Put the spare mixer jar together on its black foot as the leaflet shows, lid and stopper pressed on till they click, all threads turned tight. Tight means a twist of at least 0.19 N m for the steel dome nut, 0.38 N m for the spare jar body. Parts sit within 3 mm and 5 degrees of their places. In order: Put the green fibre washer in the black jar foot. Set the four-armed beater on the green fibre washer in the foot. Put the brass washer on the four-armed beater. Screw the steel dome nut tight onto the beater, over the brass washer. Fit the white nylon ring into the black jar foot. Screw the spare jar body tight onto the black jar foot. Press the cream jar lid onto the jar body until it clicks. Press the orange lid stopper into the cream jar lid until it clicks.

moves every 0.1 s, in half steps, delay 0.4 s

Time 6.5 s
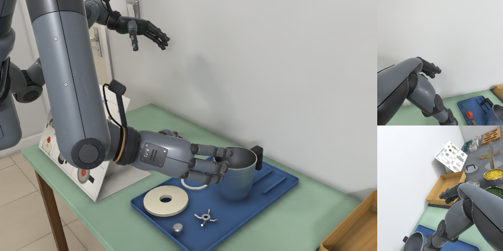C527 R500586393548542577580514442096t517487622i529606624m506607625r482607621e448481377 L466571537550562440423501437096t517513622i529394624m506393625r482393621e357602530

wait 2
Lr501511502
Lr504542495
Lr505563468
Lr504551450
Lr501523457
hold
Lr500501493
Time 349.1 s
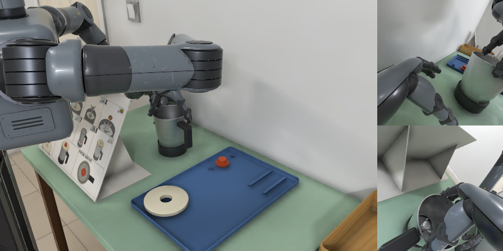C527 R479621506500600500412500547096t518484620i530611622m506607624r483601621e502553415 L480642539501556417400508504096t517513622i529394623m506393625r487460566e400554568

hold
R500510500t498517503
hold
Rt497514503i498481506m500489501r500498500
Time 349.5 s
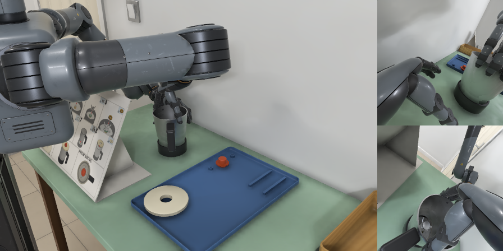C527 R478621507500600500442500581096t518484620i530610622m506607624r483601621e505544405 L480642539501556417400508504096t517513622i529394623m506393625r487460566e399554568

R500508500t499507502i499492503m500495501r500499500
R502504500t500501500i500501500m500501500r500501500
R502502500500500500500t500500499i500501499m500501499
Rt500499499i500502499m500502499r500502500
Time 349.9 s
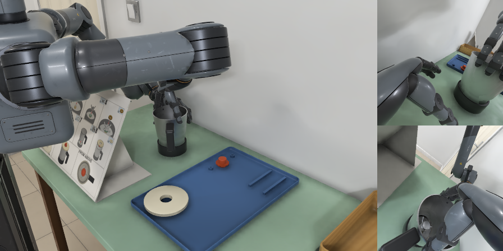C527 R478621507500600500443500582096t517483620i530610622m506608624r483602621e505543405 L480642539501556417400508504096t517513622i529394623m506393625r487460566e399554568

R500498500t500498499i500503499m500502499r500502500
R500494498t500497498i500504497m500504498r500504500
R500490500t500492496i501512492m500509494r499515493
R500488500t500489494i501511491m500512491r498518489
R500484500500486500500t500493497i501506495m500510493
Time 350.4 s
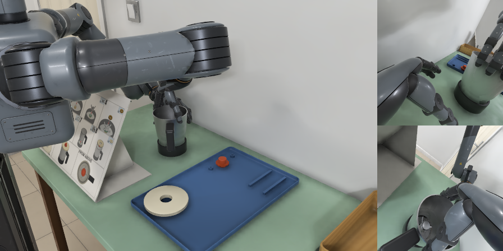C527 R478621507500600500443500582096t517481619i530612621m506609624r482603621e505543405 L480642539501556417400508504096t517513622i529394623m506393625r487460566e399554568

R500480498500466500500t500496497
R502486496500444500500r500502499
R502496496500424500500i500499500e492538543
R502500498498414500500
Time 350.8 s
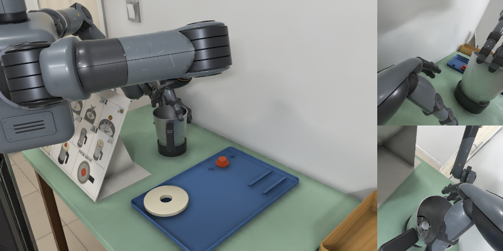C527 R478619507500600500443500582096t517474616i531622614m506618618r481617615e505542405 L480642539501556417400508504096t517513622i529394623m506393625r487460566e399554568

R500500498498412500500t500501501i500498502m500498501r500499501
R502500498498414500500t500505503i500499501m500499500r500495503
R504500498498414500500t499505503i500497501m500498501e464506581
R502502498498424500500t500502501i500496502m500497502r500497502
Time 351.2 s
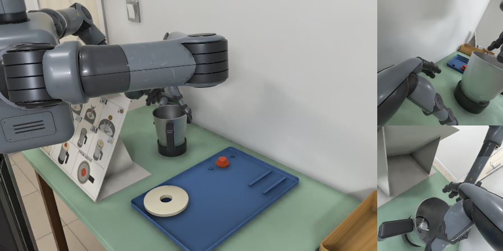C527 R479616506501600501415500553096t517470613i531623613m506624614r480623610e504549410 L480642539501556417400508504096t517513622i529394623m506393625r487460566e399554568

R502504500498442500500t500502502m500499501
R502514500498466498500t500508504i500494503m500498500
R500524500498486498500t500496498i500502499m500500501
R500522498t500500499i500498502m500495504r501495504
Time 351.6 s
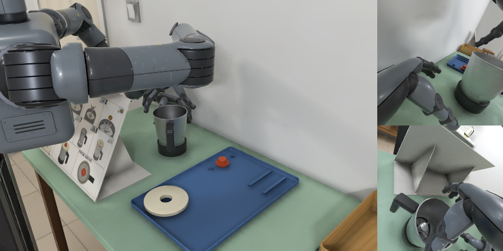C527 R480616506500600501401500489096t517473615i531621614m506622615r481619613e498554426 L480642539501556417400508504096t517513622i529394623m506393625r487460566e399554568

R500512498t500505502i499493506m500489508r501489507
R500506500t500510504i499490507m500488507r501488506
Rt500510504i499487506m500487504r501487504
Rt500502501i499486504m500487502r501489501
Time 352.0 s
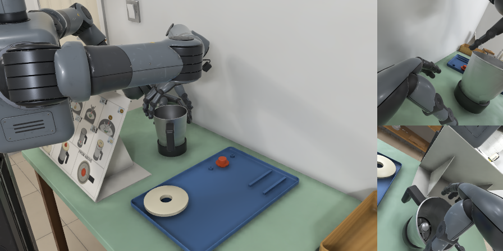C527 R480619506500600500408500461096t517477618i530616616m506620616r481619614e493556434 L480642539501556417400508504096t517513622i529394623m506393625r487460566e399554568

Rt500498499i500495502m500499500r500497500
R502504500t500508503i500496502m500499501
R502506500t500520506i500493502m500499500
R500508500500518500500t500520506i499489503m500496501e509498487
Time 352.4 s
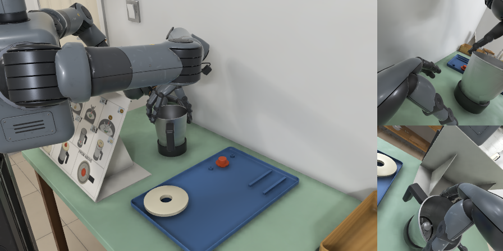C527 R480621506500600500408500461096t517481619i529609622m506608624r482605621e493556434 L480642539501556417400508504096t517513622i529394623m506393625r487460566e399554568

R496510500500540500500t500522504i499484504m500490501r500495501e521498466
R496510500502566500500i499484505e534502441
R494512501502590500500i499484505m500488502e540500419
R494512501500600502500t499518503i499482505e536494411
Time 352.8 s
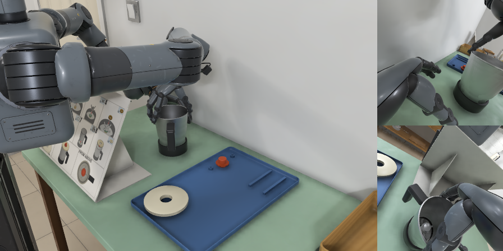C527 R480621506500600500408500461096t517481619i529607623m506607624r482602621e493557434 L480642539501556417400508504096t517513622i529394623m506393625r487460566e399554568

R496512504502602502500e532480411
R498512504502598500500
R500512504500590500500t497518503i499480506e513442451
R503514506500580500500t499519503r500496501e502422476
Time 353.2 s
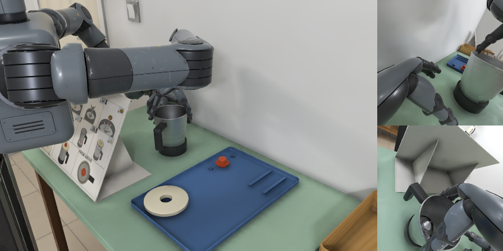C527 R480621506501600500400501508096t519485621i529610622m506609624r482603620e499555422 L480642539501556417400508504096t517513622i529394623m506393625r487460566e399554568

R506514505502568498500e495422493
R502512500502558500500e494448495
R500514500500554500500e504506482
R500514500500554500500e513558467
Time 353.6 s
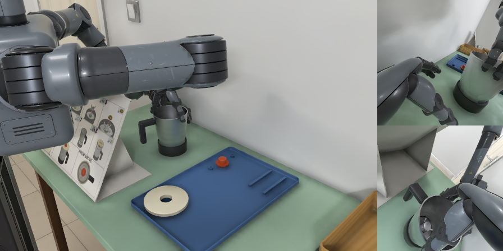C527 R478621507500600500425501567096t518484621i529610622m506608624r482603621e504546407 L479642539501556417400508504096t517513622i529394623m506393625r487460566e399555568

R502514498502556500500e511574471
R504514500502546500500
R502512500502524500500
R502512498
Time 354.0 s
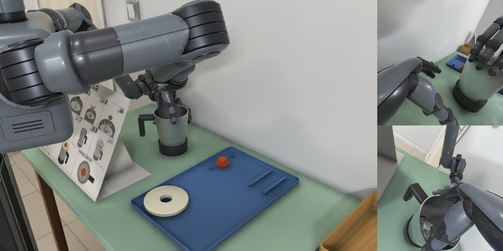C527 R478621508501600499471501596096t518484621i529609622m506608624r482603621e504536405 L479642539501556417400509504096t517513622i529394623m506393625r487460566e399554568

hold
hold
Rt499518503m500489501r500496501
R502508498t500508502i499491503m500495501r500498500
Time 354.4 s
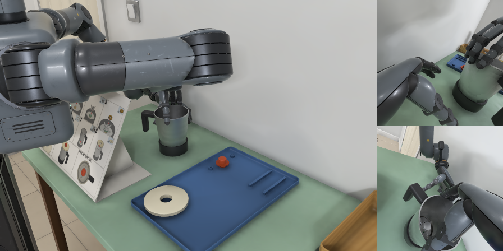C527 R478621508500600499501501600096t518484621i529610622m506609624r482603621e505546402 L479642539501556417400508504096t517513622i529394623m506393625r487460566e399554568

R502504498t500499500i500501500m500501500r500501500
Ri500501500
Rt500499500i500502499m500502499r500502500
R500498496i500503498m500502498r500502500
R500492498t500499500i500504498m500503498r500503500
R500488500t500494497i501507495m500508494r499508496
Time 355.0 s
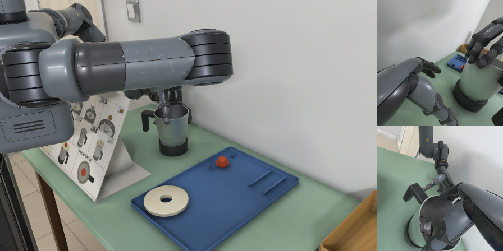C527 R478621508500600499501501600096t518481620i530610622m506610624r482604621e505546402 L480642539501555417400508504096t517513622i529394623m506393625r487460566e399554568

R500486500500496500500t499490494i501510492m500513490r499510494
R500484498500476500500t499489493i501511491m500512490r499513492
R500482496500452500500i501506495m500506495r499510494
R500488496500442500500t499497498i500500499m500501500r499507496
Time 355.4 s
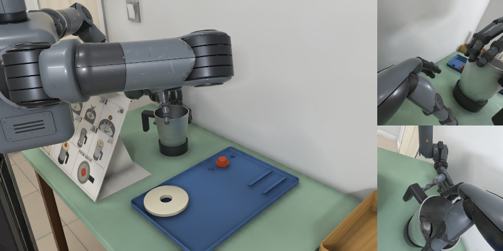C527 R478620508500600500502500600096t518481620i530613620m506612622r482607621e505546401 L480642539501556417400508504096t517513622i529394623m506393625r487460566e399554568

R502494498500442500500i500498502m500498502e494476520
R500498500498442500500r500501499e503536510
R498500498498434500500e508590505
R501502494498420500500e500612520
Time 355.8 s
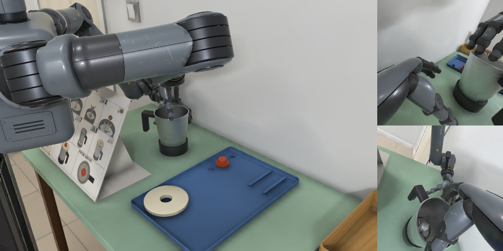C527 R479617507500600500477500597096t517469613i531624611m506625612r481621612e505539402 L480642539501556417400508504096t517513622i529394623m506393625r487460566e399554568

R503502492498408500500
R503502494498400502500
R502500498498394502500t500503502i499495503m500496503r500496503
R502500498498392500500t500504502i500496502m500499500
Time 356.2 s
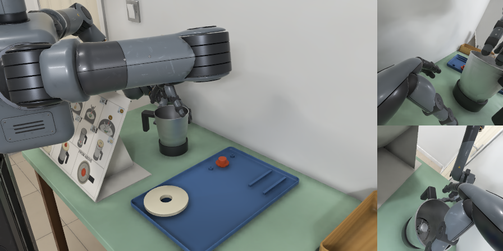C527 R479616507501600500434501575096t517470613i531623613m506623614r480623611e505544404 L480642539501556417400508504096t517513622i529394623m506393625r487460566e399555568

R504500498498396498500t500508505i500494503m500498501e457494596
R504502498498414498500t500503502i500499500
R504506498498438498500t500504502i500497502m500497502
R504518498498468498500t500498498i500499501m500496503r500498502
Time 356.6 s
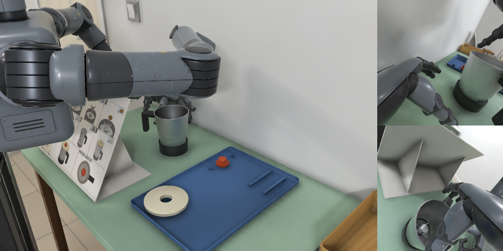C527 R479616506500600501400500508096t517471614i531620615m506622616r481621612e501557418 L480642539501556417400508504096t517513622i529394623m506393625r487460566e399554568

R502526498t500508503i500500501m500498502r500496502
R502520498t500509504i499495503m500494504r501491505
R500510500t500508504i499489507m500489507r501487506
Rt500495498i499489507m500488506r501489505
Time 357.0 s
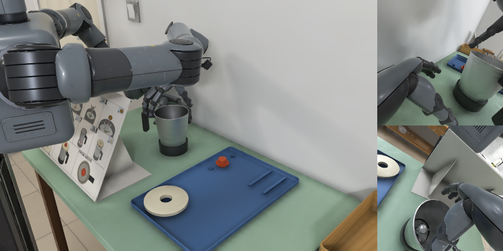C527 R480618506499600501412500453096t517477617i530617617m506620616r481619614e493557434 L480642539501556417400508504096t517513622i529394623m506393625r487460566e399554568

R498502500t500491495i499488504m500488503r501490502
Rt500498499i500498501m500500499r500497501
Rt500519507i500497501m500501500r500499500
R502506500t500528509i500493502m500499500
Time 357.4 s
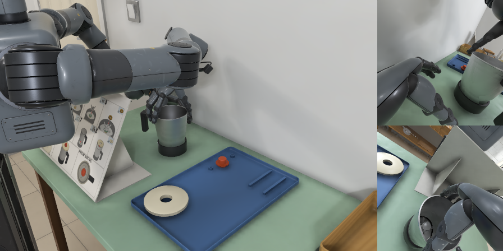C527 R480621506500600500412500452096t517481620i530610621m506611623r482608620e491559435 L480642539501556417400508504096t517513622i529394623m506393625r487460566e399554568

R500508498500504500500t500521507i500492503m500498501
R496510498500522500500i499491503m500496501e512498483
R494510497500546500500i499489503
R494512499500570502500t502519506
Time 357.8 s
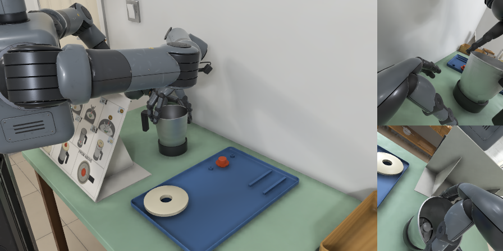C527 R480621506500600500412500452096t517480619i529607623m506607624r482603621e491559436 L480642539501556417400508504096t517513622i529394623m506393625r487460566e399555568

R494512499500588502500
R496512502500594502500e536506413
R496512502500596502500e532494415
R498512502502596502500t502518506r500497501e528484420
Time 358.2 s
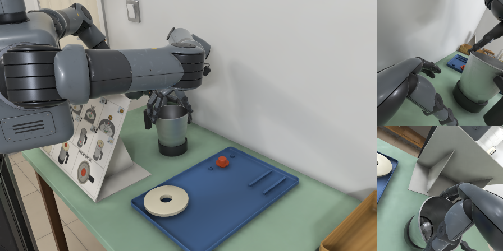C527 R480621506501600501403501475096t516480619i529606623m506607624r482603621e494558432 L480642539501556417400508504096t517513622i529394623m506393625r487460566e399555568

R500512502502590502500
R502512502502574502500
R502512500502556502500t502519506i499488504m500494501
R502512500502530502500
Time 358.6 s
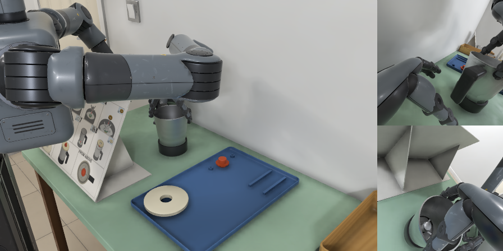C527 R479621506502600500406502535096t516481620i529607623m506607624r482603621e502558415 L480642539501556417400508504096t517513622i529394623m506393625r487460566e399554568

Rt503521506i499485504
hold
hold
hold
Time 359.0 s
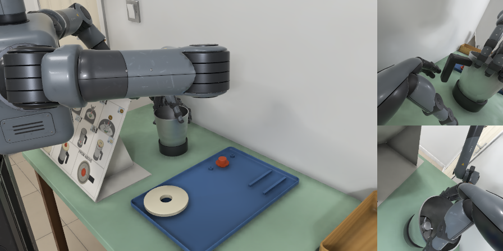C527 R478621507501600500442501581096t516481620i529608623m506607624r482602621e505552404 L479642539501556417400508504096t517513622i529394623m506393625r487460566e399555568

R502508496t501513504i499492502m500496500r500499500
R502504496t500502501i500499501m500499500r500499500
R502502496t500499500i500501500m500501500r500501500
Rt500498499i500501499m500501500r500502500
R500498496t500498498i500500499m500502499r500502500
R500494498t500496497i500503498m500502498r500503500
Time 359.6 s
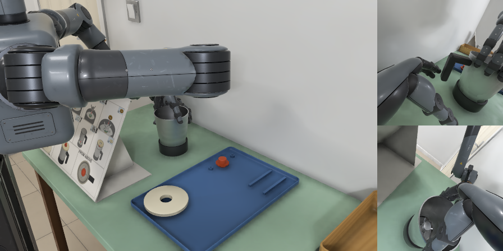C527 R478621507501600500442501582096t517481620i529607623m506607624r482602621e505552403 L480642539501556417400508504096t517513622i529394623m506393625r487460566e399555568

R502490498t500494496i501509494m500508495r499511495
R502486500500498500500t500491495i502516489m500513492r499512493
R500482500500480500500i501510492m500512492r498515491
R500482498500456500500i501507493m500507495
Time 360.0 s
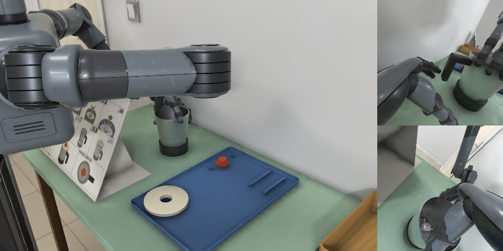C527 R478621507501600500443500582096t517479618i529608623m506609623r482604621e505552403 L480642539501556417400508504096t517513622i529394623m506393625r487460566e399555568

R500490496498432500500i500502498r499506496
R502498496498414500500e484526565
R502500498498406502500
R502500498498406502500t500502502i500498502m500497502r500496503
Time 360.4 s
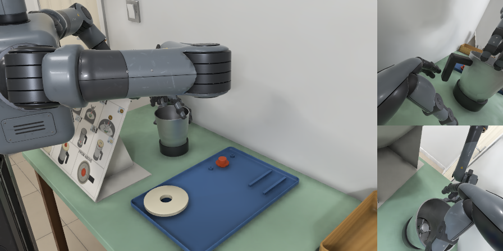C527 R479617507501600500434500575096t516470613i531620614m506622615r481620613e505551403 L480642539501556417400508504096t517513622i529394623m506393625r487460566e399555568

R502500498498406500500t500504503i500499500m500499500e464502587
R504500498498410498500t500508505i500496502m500498501
R502502498498424498500t500504501i500497502m500497502
R502506498498444500500t500504502i500497502m500499501e469496551
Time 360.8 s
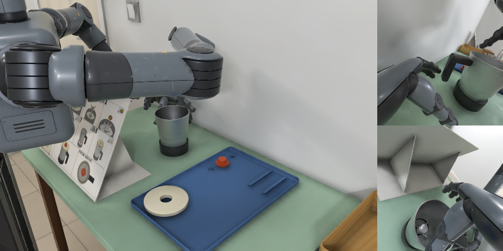C527 R479617506500600500402500520096t516469613i531622613m506623614r480623611e502557415 L480642539501556417400508504096t517513622i529394623m506393625r487460566e399554568

R504516498498470498500t500500499i500497502m500496503r500498501
R502526500498490498500t500497499i500499501m500499502r500497502
R500520500t500503500i499494504m500493505r501491505
R500510500t500508504i499490507m500489507r501488506
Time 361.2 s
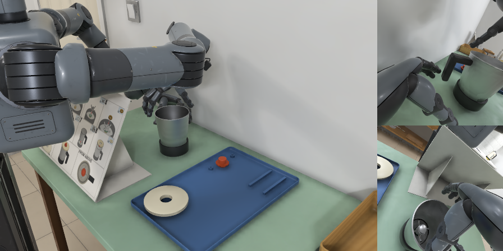C527 R480617506500600501409500459096t517475616i530618615m506620616r481619614e494557432 L480642539501556417400508504096t517513622i529394623m506393625r487460566e399554568

Rt500495497i499489506m500487506r501488505
Ri499488505m500487503r501490502
R498502498i499489503m500488501r501493501
Ri500498500m500495500r501494500
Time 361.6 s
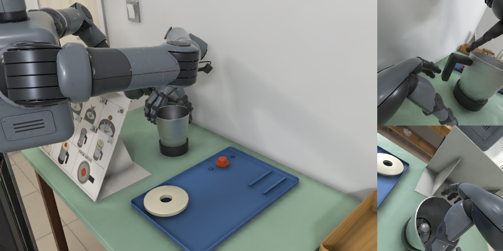C527 R480621506500600500413500452096t517476617i530614619m506615620r481613617e491558436 L480642539501556417400508504096t517513622i529394623m506393625r487460566e399554568

R502504500t500503502i500497501m500501500r500495500
R502508500500504500500t500510505i500495501m500500501
R500506500502524500500t500516508i499488503m500496501
R498506500502552500500t500520509i499485503m500494501e528506458
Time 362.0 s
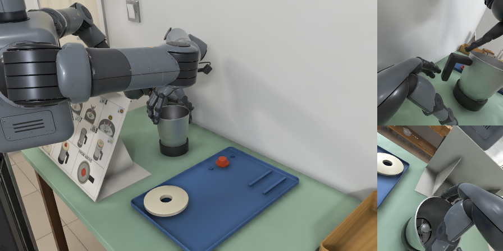C527 R480621506500600500412500452096t516470614i529601625m506600625r483600621e491559436 L480642539501556417400508504096t517513622i529394623m506393625r487460566e399554568

R496508500500580500500t501519508
R496508500500598502500e544504412
R496508502502606502500t503517507m500494500e541498401
R494510499502608502500t503515506i499484503m500492500r500496501e535488403
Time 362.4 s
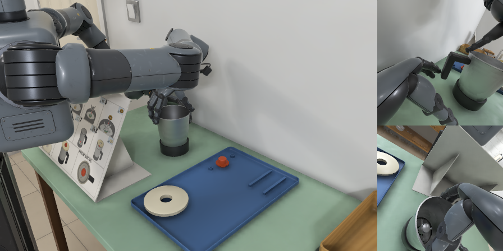C527 R480622506501600501407501463096t516473615i529600625m506601625r483596621e492559434 L480642539501556417400508504096t517513622i529394623m506393625r487460566e399554568

R496510500502600502500
R496510500502592502500e518456437
R496510500502584502500e512444459
R496510500502578504500
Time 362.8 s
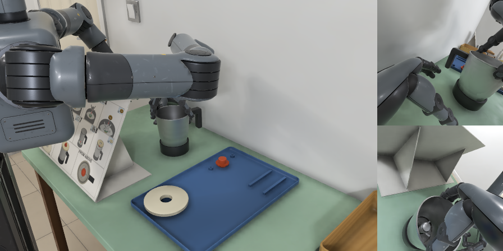C527 R479622507502600500403502526096t515476617i529602624m506602625r483597621e501559417 L480642539501555417400508504096t517513622i529394623m506393625r487460566e399554568

R494510499502572504500e503534464 Le502498498
R492510499502568502500e498598460
R496510502504566500500t502513505i499483503e492592473
R498510502504548500500
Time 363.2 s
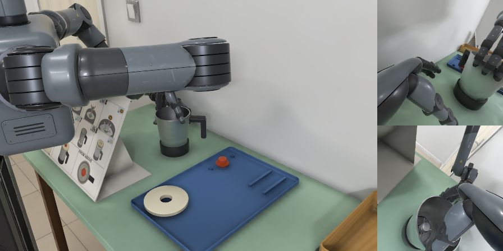C527 R479622508502600499449502586096t516475617i529602624m506602625r483596621e505549404 L480642539501556417400508504096t517513622i529394623m506393625r487460566e398555568

R496510502504522500500
hold
hold
hold
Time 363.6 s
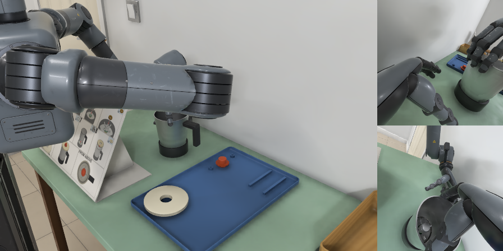C527 R479622508501600499492501600096t516475617i529602624m506602625r483596621e505560398 L480642539501556417400508504096t517513622i529394623m506393625r487460566e399555568

R498506500t501511505i499485503m500493501
R498502500t500505502i499493501m500497500r500499500
Rt499500500i500500501m500501500r500501500
R498500498t500499500i500501500
R498496498i500501500m500502500r500502500
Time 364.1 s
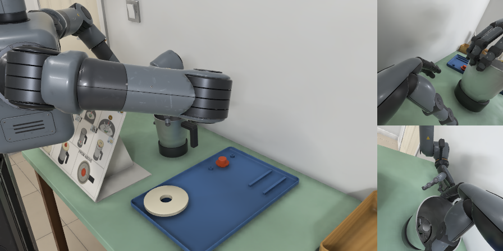C527 R479622508501600499502501600096t517476617i529601624m506602625r483596621e505562398 L480642539501556417400508504096t517513622i529394623m506393625r487460566e399555568

R498492500t501496498m500502500r500502500
R498490500t501494496i500499500m500503500r500504500
R500488500500498500500t500491494i501510494m500511495r499513497
R500482498500476500500t500492495i502519488m500514492r498518493
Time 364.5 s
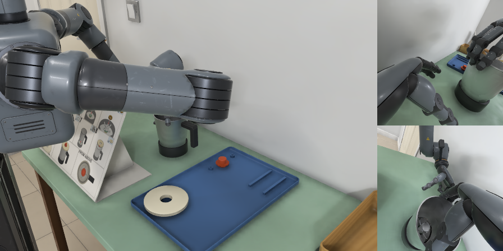C527 R479621508501600500501500600096t516476617i529607623m506604625r483598621e505562398 L480642539501556417400508504096t517513622i529394623m506393625r487460566e399555568

R500480496500450500500t500497496i502521485m500513491r498518491
R500488496498434500500t500500499i501510492m500509494r499512492
R502496496498426500500t500501500r499507495
R502498498498420500500t500502502i500499501m500503498e497504532
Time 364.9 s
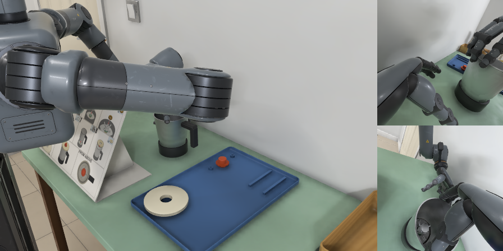C527 R478619508500600500498500600096t517469613i529608623m506611622r482607620e505561397 L480642539501555417400508504096t517513622i529394623m506393625r487460566e399555568

R500498498498412502500m500501499e490548541
R498498496500406504500
R501498494500400502500
R502500496498394500500t500502502i500498502m500498502r500497502
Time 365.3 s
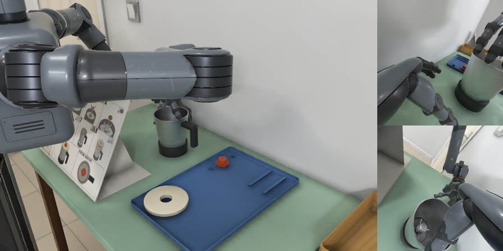C527 R479617507502600500450501586096t517469612i531623612m506623615r480623611e506552400 L480642539501556417400508504096t517513622i529394623m506393625r487460566e399555568

R502498498498392500500t500506503i499496503m500496503r501495504
R502498498496394502500t500504502i500499500m500499500e456486602
R502502498496412500500t500507504i500497501m500498500
R502506500498436500500t500502501i500498502m500498502e466480559
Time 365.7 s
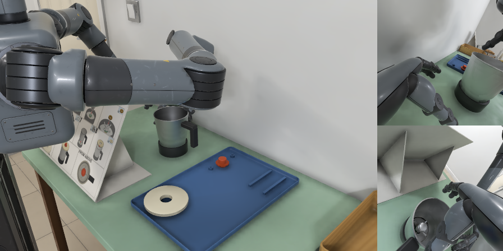C527 R480617506501600501405501531096t517469613i531623613m506623614r480623610e503561411 L480642539501556417400508504096t517513622i529394623m506393625r487460566e399555568

R502516498498464498500t499502501i500497502m500498501
R502524498t500494497i500501500m500500501r500498502e489498515
R500522498t500503501i500496503m500495504r501492505e495502506
R500510500500500500500t500509504i499491506m500490507r501487506e498502502
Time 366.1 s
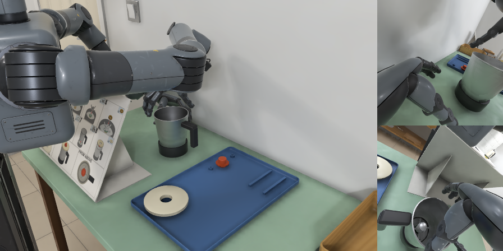C527 R480618506500600501408500461096t517476617i531619614m506620615r481619614e494559431 L480642539501555417400508504096t517513622i529394623m506393625r487460566e399555568

R500504500i499488508m500488507r501487505
Rt500508504i499487506m500487504r501489502
Rt500493497i500498501m500488502r501493501
Rt500497498i500494502m500501499r500499500
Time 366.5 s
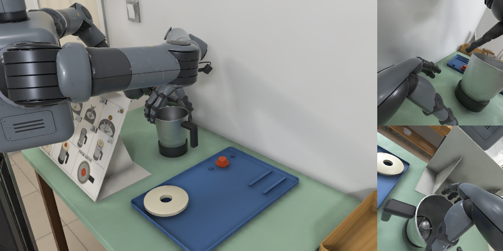C527 R480622506500600500412500452096t517476617i530617617m506617619r481613618e491558436 L480642539501556417400508504096t517513622i529394623m506393625r487460566e399554568

R502508500t500503501i500495502m500503500
R502510500500504500500i500497501
R502512502502524500500t500507503i500498500m500500501
R500512502502544500500m500499500e523504464
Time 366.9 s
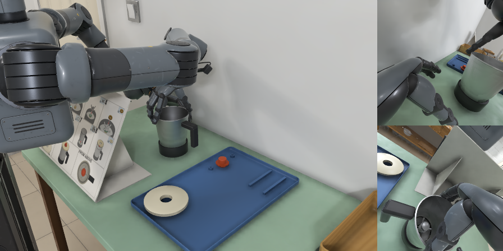C527 R480621506500600500413500452096t517477618i529609622m506605624r483601621e491558436 L480642539501556417400508504096t517513622i529394623m506393625r487460566e399555568

R500510500500554500500i500498501
R500510500500552500500t501508504
R500510500500534500500
hold
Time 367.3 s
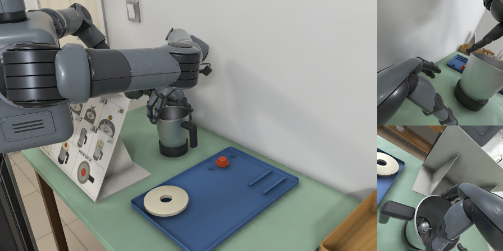C527 R480622506500600500407500462096t516475616i529608623m506607625r482602621e492559434 L479642539501556417400508504096t517513622i529394623m506393625r487460566e399555568

hold
R498508500
hold
hold
